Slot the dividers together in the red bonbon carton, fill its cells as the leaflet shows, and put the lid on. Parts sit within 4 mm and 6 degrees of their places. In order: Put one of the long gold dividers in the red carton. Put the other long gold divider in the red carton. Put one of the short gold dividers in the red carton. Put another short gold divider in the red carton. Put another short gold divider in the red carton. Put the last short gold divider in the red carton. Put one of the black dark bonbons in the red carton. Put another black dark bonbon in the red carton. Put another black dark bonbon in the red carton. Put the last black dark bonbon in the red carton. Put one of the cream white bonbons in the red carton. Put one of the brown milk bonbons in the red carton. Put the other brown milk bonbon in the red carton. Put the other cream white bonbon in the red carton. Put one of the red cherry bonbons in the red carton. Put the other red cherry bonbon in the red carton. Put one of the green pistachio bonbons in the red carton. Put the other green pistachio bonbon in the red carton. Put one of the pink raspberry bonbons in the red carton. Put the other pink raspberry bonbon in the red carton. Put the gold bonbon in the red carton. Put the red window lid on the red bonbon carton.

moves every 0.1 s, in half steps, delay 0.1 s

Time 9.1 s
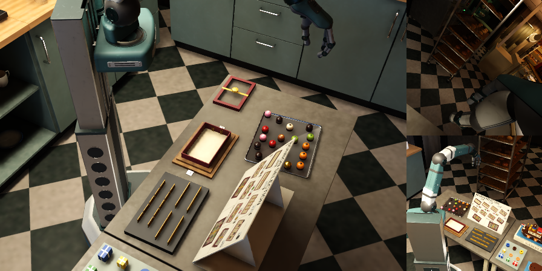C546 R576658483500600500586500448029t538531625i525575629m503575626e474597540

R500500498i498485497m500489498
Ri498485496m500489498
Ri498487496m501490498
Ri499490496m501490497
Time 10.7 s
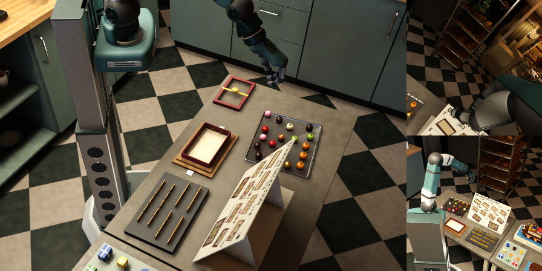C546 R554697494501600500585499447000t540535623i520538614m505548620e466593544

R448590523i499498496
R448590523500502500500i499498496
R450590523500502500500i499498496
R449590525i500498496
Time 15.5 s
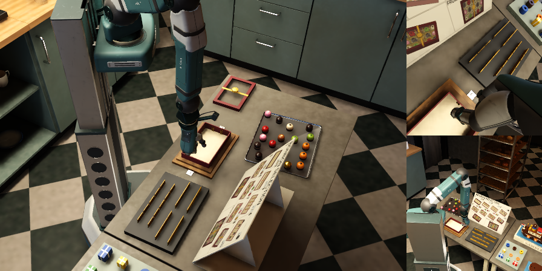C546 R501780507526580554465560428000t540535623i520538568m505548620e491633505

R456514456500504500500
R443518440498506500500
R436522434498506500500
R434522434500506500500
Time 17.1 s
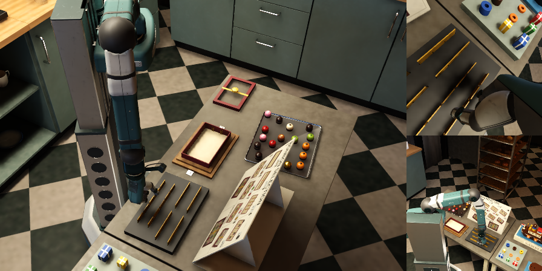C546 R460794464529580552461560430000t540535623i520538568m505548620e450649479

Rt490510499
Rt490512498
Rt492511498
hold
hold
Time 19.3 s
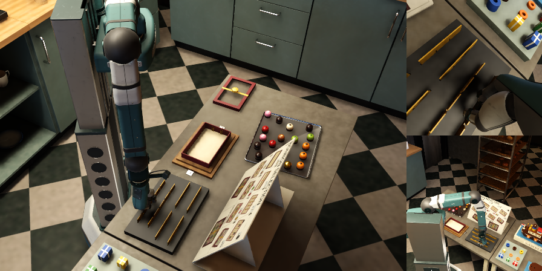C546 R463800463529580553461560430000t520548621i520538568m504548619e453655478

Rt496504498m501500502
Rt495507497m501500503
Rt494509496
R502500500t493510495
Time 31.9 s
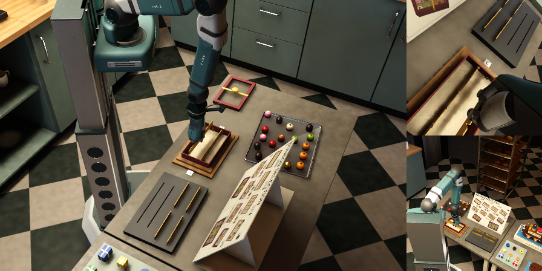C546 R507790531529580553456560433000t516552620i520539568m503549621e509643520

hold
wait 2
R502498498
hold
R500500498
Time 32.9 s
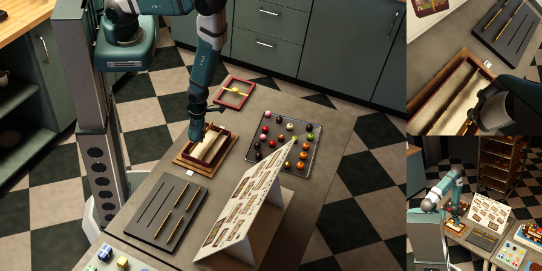C546 R508790530529580553456560433000t516552620i520539568m503549621e509643520

R504508498
R502514500500502500500
R500518500
R500520500500500500500
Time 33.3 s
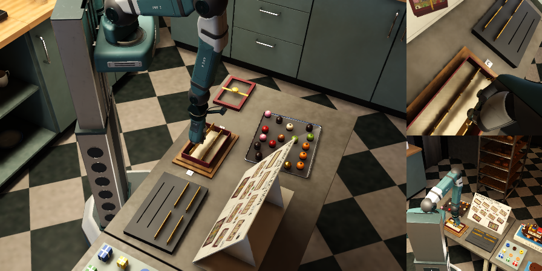C546 R508792530530580552454560434000t516552620i520539568m503549621e510644520

R500520498
R498522500
R498522498
R498522500
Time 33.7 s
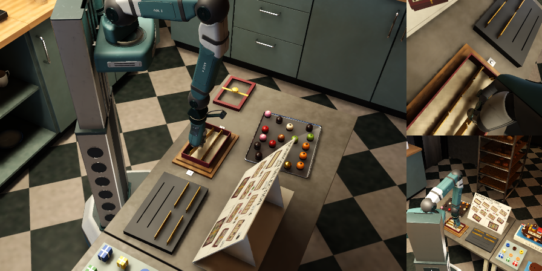C546 R508796530530580552454560434000t516552619i520539568m503548620e511649519

R500518500t502498501m501502501
Rt503497501m501505503
Rt503497502m501507504
Rm501508505
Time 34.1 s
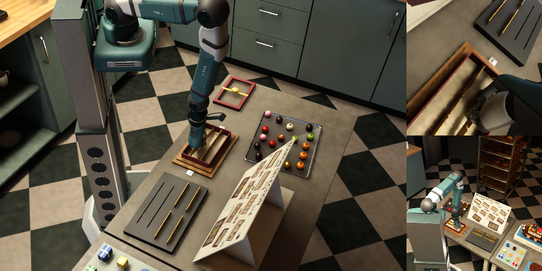C546 R508799530530580552454560434000t519549620i520538568m505548620e511652518

Rt498502500m501506504
Rt496505498m500501501
R500494500
R500484500
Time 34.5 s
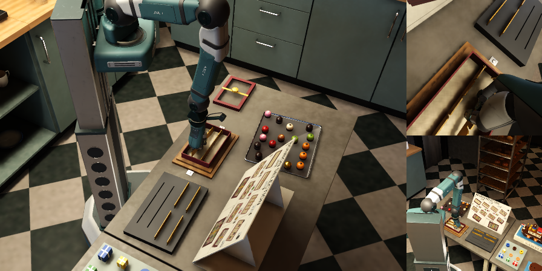C546 R508799530530580552454560434000t518548621i520538568m505554624e511652518

R500478500t499505498m499491494
R500474500t499507496m500487492
R498474502t499508496m501488492
R499476506t498508495m502489492
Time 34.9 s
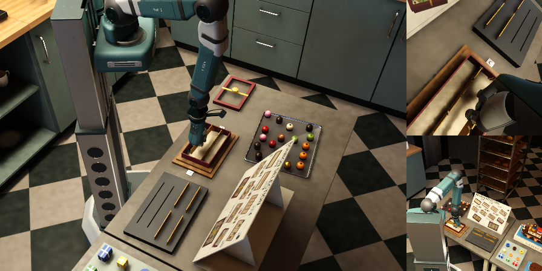C546 R508795530530580552454560434000t518549621i520538568m504548620e510648519

R497484508502500502500t497507496m501494495
Rt496507497m501499499
hold
hold
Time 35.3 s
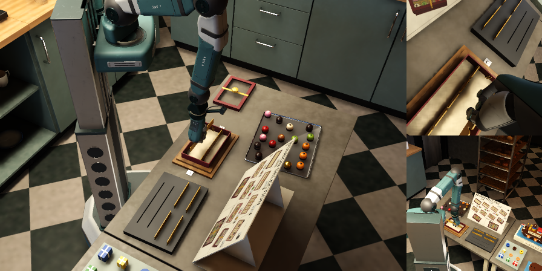C546 R508791531529580553454560435000t519552619i520539568m505544617e510644520

Rt499501499m499507505
R502506502502500502500t496496501m498511507
R506518503503502506500t496491502m498513507
R506526501503502506500t497490502m497511505
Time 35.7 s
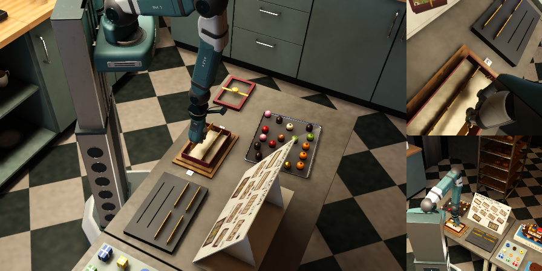C546 R508792531528580553453560435000t518550619i520539568m504551622e510645520

R502524500t497490501m499502500
R500522500t501503499m501494497
R500520500500500500500t501507499m502491495
R500522500t502509499m502493496
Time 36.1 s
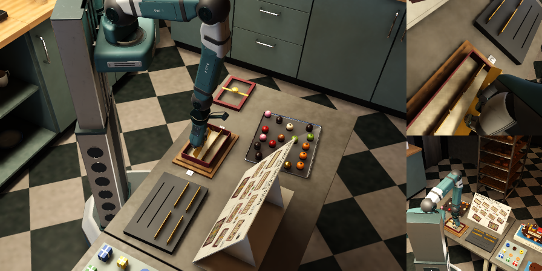C546 R509798531527580554451559436000t516543621i520538568m503554623e512650520

R500524500t502510498m501492495
R502522500t503511498m501487492
Rt505511498m501487493
Rm502487492
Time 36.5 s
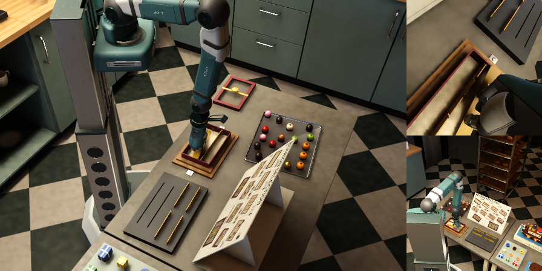C546 R508800530527580554451560436000t514541623i520537568m503555624e512653519

Rt507514496
hold
hold
R510510505
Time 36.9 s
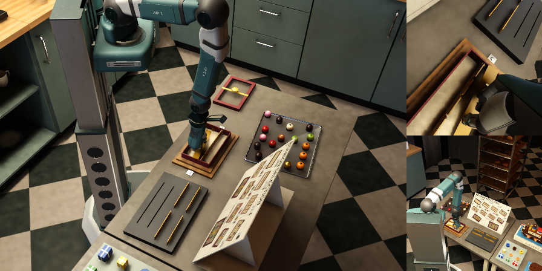C546 R507800530527580554451560436000t517539625i520537568m508555624e512653518

R510504505
R510500505
R508498505
R506496505t500514495m497490493
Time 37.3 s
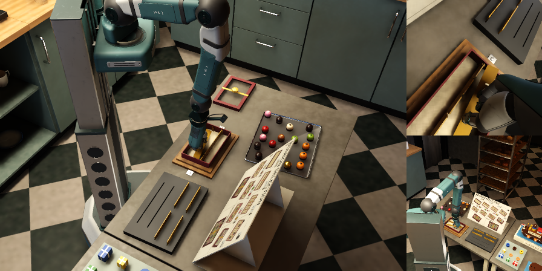C546 R508799530527580554451559436000t518541624i520537568m508554623e512652519

R504494502t499514495i500500501m497488492
R502490502t497514495i501500502
R500488500t497513496i501500503m498488492
R500488498t495512496m498489493
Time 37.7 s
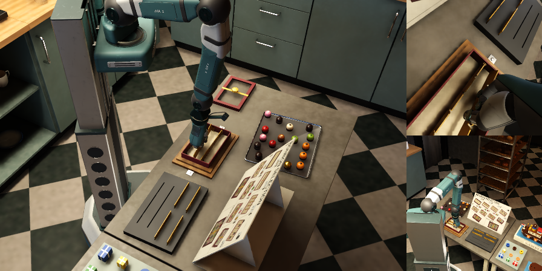C546 R508797531526580554451559436000t519546623i520539568m507549620e512650520

Rt496513495i500498503
R500498500
hold
Rt499512495i499497500m500508505
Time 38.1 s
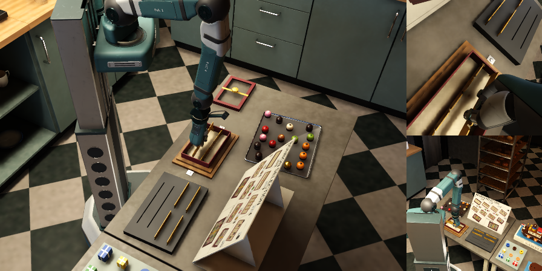C546 R508796531526580554451559436000t519548623i521539568m505541615e512649520

Rt499512495i498496499m500512508
R500496500t499513495i498495498m499513507
R500488500t498513495m498513507
R498486498500502500500t498512496i499496500m497510505
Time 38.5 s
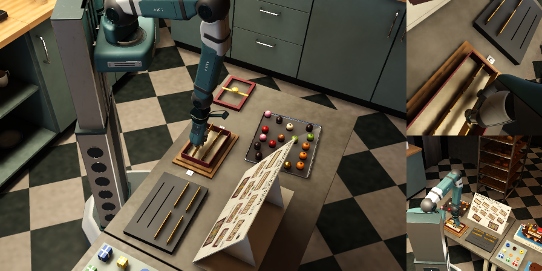C546 R509795531526580554451559436000t518549622i520540568m505552622e511648520

R498488500t498513495i500497500m498502501
R496492502498504498500t501512495m501487493
R498498502498506498500m502487493
R498502500498504498500t503512495m502487492
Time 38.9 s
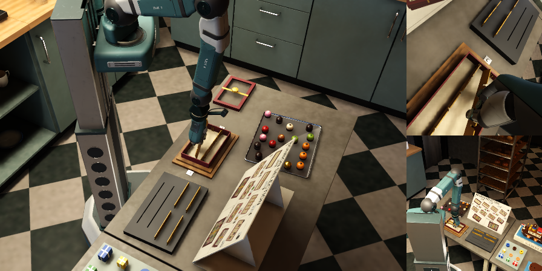C546 R508793531529580553450559437000t517550622i520541568m503552622e511646520

R498506500t503512496m501488492
R498506500t503513495m501490493
R500504500500502500500m501493496
Rt501515494m500501500
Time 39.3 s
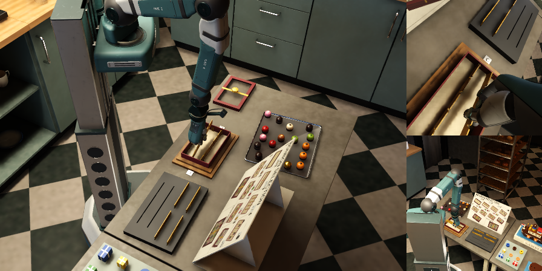C546 R508794531530580552450559437000t520549623i521541568m505541615e511647520

Rt499515494m500508505
hold
hold
hold
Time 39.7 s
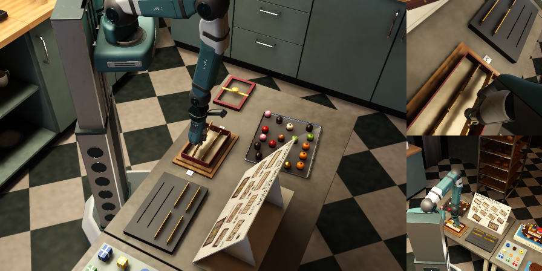C546 R508794531530580552449559438000t519550623i521543568m505545618e511647520

hold
R498500502
hold
hold
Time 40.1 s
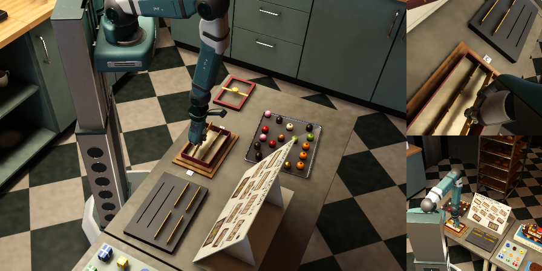C546 R508794531530580552449559438000t520550623i521542567m505547619e511647520

hold
R502494498
R504488498
R502484498
R502482500
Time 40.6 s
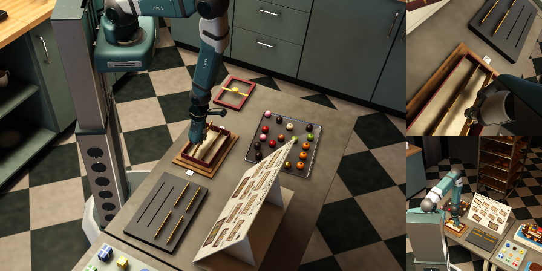C546 R508793531530580552449559438000t519550623i521542567m505547619e511646521

R500484500
R500486500
R500492500
hold
